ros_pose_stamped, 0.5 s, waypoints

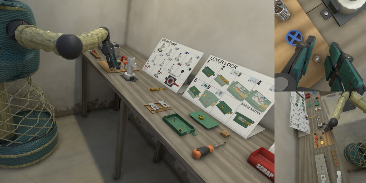R 563 -503 903, 20 -35 -91, -87 -49 -1, 30. Camera -170 -1532 1348, 63 63 -45, 75 -65 13
pose: {position: {x: 0.5629, y: -0.5025, z: 0.9026}, orientation: {x: 0.843, y: -0.496, z: 0.181, w: 0.103}}
gripper: {position: 0.0303}

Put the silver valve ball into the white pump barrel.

pose: {position: {x: 0.5627, y: -0.5018, z: 0.8879}, orientation: {x: 0.843, y: -0.496, z: 0.181, w: 0.103}}
